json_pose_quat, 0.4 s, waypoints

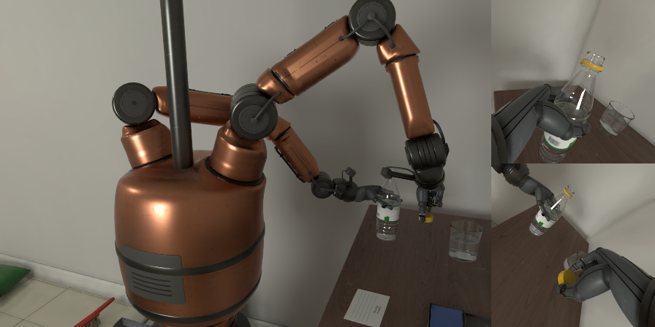R 164 -568 170, 0 -1 -100, 97 -23 0, 16, tips 13 19 105, 12 58 106, 5 37 56, -8 35 50. L 348 -478 113, -29 -90 -34, -95 31 -1, 44, tips 13 -15 104, 17 -72 106, 4 -70 106, -11 -74 102. Camera -902 -571 617, 87 39 -30, 40 -91 -3
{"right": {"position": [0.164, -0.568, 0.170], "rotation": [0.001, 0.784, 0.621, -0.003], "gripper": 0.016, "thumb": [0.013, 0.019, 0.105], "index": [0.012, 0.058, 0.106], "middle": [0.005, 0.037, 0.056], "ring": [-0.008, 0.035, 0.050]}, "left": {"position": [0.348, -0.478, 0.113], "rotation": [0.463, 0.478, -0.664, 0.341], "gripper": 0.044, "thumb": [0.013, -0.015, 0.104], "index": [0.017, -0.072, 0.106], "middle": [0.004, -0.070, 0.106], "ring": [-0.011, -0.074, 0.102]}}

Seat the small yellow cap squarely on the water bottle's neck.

{"right": {"position": [0.192, -0.552, 0.260], "rotation": [-0.003, 0.669, 0.743, 0.000], "gripper": 0.001, "thumb": [0.013, 0.025, 0.104], "index": [0.013, 0.052, 0.104], "middle": [0.005, 0.037, 0.057]}, "left": {"gripper": 0.030, "thumb": [0.012, -0.036, 0.099], "index": [0.017, -0.068, 0.106], "middle": [0.004, -0.058, 0.103], "ring": [-0.010, -0.069, 0.102]}}
